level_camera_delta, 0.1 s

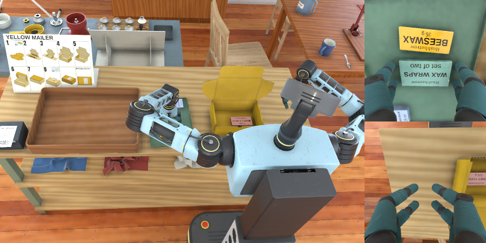R 597 1107 981, 3 100 1, -100 3 -7, 24, tips 19 -20 131, 19 20 131, -19 20 131, -19 -20 131. L 12 1251 943, 0 100 0, -100 0 -9, 110, tips 19 63 132, 19 -63 131, -19 -63 131, -19 63 131. Base. Camera 1275, 5 79 61, 100 -7 0

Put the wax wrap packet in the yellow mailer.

R500500500500500500501t500500500i500501500m500500500r500500500 L500507500500500500478t500489500i500512500m500511500r500488500 B500500500
